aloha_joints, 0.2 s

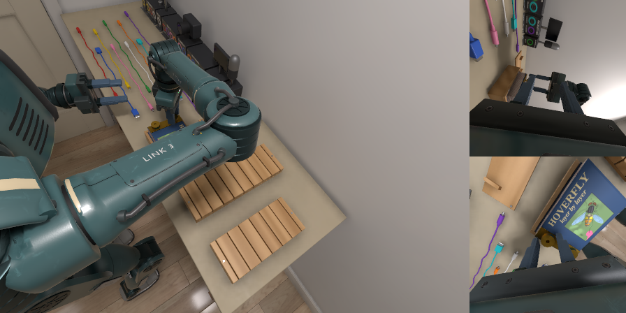R joints 85 4 -102 85 -94 77 132, 415 56 95, -1 -1 -100, -76 -65 1, 33. L joints -23 68 -44 130 80 44 -137, 325 188 135, 89 -45 2, 0 5 100, 50. Torso joints 431. Base. Camera 180 -378 665, 43 31 -85, 74 -65 14
[-0.396, 1.183, -0.770, 2.272, 1.399, 0.772, -2.388, 0.45, 1.479, 0.062, -1.789, 1.484, -1.637, 1.351, 2.304, 0.30, 0.431, 0.000, 0.000, 0.000]

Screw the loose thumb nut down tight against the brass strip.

[-0.396, 1.183, -0.770, 2.273, 1.399, 0.772, -2.389, 0.45, 1.484, 0.069, -1.795, 1.497, -1.638, 1.339, 1.847, 0.30, 0.431, 0.000, 0.000, 0.000]
